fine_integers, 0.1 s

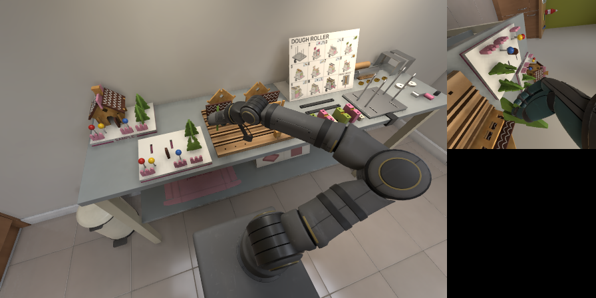R 487 5 1007, 63 -19 -75, 29 96 0, 3, tips 13 31 104, 18 47 105, 3 47 106. Base. Head -18 52. Camera 11 135 1472, 59 -19 -79, -31 -95 0
48656,502,100736,3562,23982,-1354,305,1277,3107,10447,1823,4690,10475,312,4655,10563,0,0,0,-3136,9069

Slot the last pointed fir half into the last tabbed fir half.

47773,5154,101514,1360,24250,-503,43,1466,4517,9961,1744,3894,10145,355,4067,10288,12,7,-4,-3135,9066
